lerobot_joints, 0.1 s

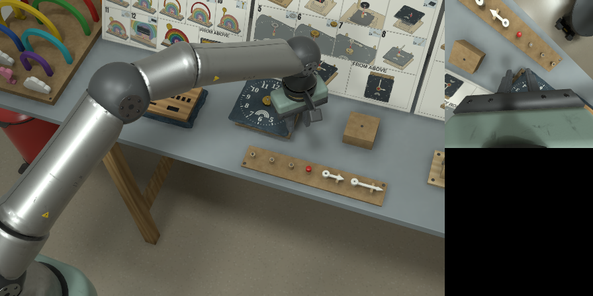R joints 24 56 -18 62 16 64 96, 600 -369 104, 0 0 -100, -67 74 0, 28. Torso joints 514. Camera -97 -570 1150, 47 27 -84, 37 -93 -9
{"j1.pos": 24.3, "j2.pos": 55.6, "j3.pos": -18.0, "j4.pos": 62.2, "j5.pos": 16.5, "j6.pos": 64.4, "j7.pos": 95.6, "grip.pos": 25, "t1.pos": 514.0}

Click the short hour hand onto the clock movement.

{"j1.pos": 26.9, "j2.pos": 55.3, "j3.pos": -16.2, "j4.pos": 62.4, "j5.pos": 14.8, "j6.pos": 64.0, "j7.pos": 85.8, "grip.pos": 25, "t1.pos": 514.0}
